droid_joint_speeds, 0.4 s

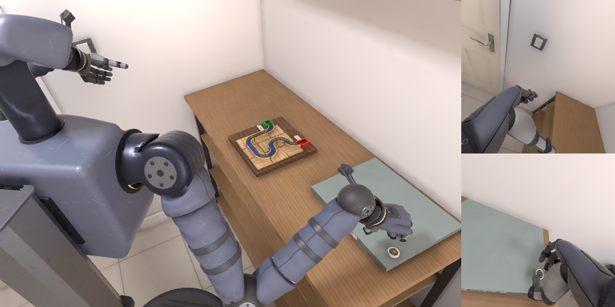R joints -23 20 72 115 25 -82 22, 186 -672 81, 12 0 -99, 29 -96 4, 16, tips 17 25 107, 17 69 108, 6 44 74, -10 40 66, -21 39 59. L joints 94 41 -66 134 60 -109 168, 490 113 396, 61 -55 -56, -44 -83 33, 96, tips 15 12 123, 21 -106 124, 4 -106 125, -13 -107 122, -28 -104 102. Torso joints 755. Camera -323 -467 795, 72 23 -66, 19 -97 -13

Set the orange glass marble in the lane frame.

[0.05, 0.00, 0.15, -0.34, 0.03, 0.14, 0.02, 0.83, 0.000, 0.000, 0.000, 0.000, 0.000, 0.000, 0.000, 0.000, 0.000, 0.000, 0.000, 0.000, 0.000, 0.000, 0.000, 0.00, 0.00, 0.00, 0.00, 0.00, 0.00, 0.00, 0.00, 0.000, 0.000, 0.000, 0.000, 0.000, 0.000, 0.000, 0.000, 0.000, 0.000, 0.000, 0.000, 0.000, 0.000, 0.000, 0.000]
